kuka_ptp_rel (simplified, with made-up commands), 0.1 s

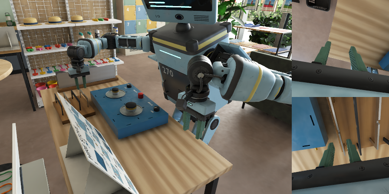R joints 105 57 -89 93 89 -89 -56, 509 -361 114, 0 1 -100, 100 3 0, 30. L joints 142 84 -110 125 101 -101 45, 341 403 216, 0 1 -100, 6 -100 -1, 46. Torso joints 475. Base. Camera 745 779 614, -46 -76 -46, -86 52 0

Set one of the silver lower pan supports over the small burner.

R: PTP_REL {A1 -0.06, A2 -0.05, A3 -0.02, A4 -0.11, A5 -0.03, A6 0.07, A7 -0.06}
